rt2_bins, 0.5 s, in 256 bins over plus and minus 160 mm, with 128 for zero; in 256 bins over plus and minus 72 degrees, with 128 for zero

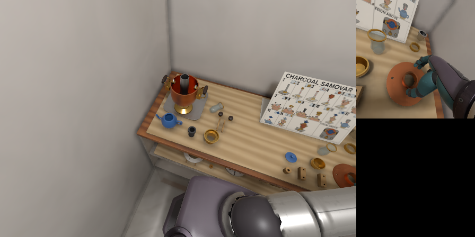R 448 -557 63, 5 14 -99, 94 -34 0, 72, tips 15 3 124, 24 90 125, 6 91 125, -10 40 66, -21 39 60. Base. Camera 5 174 858, 48 18 -86, 35 -94 0

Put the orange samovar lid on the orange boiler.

0 127 127 114 127 129 127 64 128 128 128 128 128 128 128 128 128 128 128 128 128 128 128 128 128 128
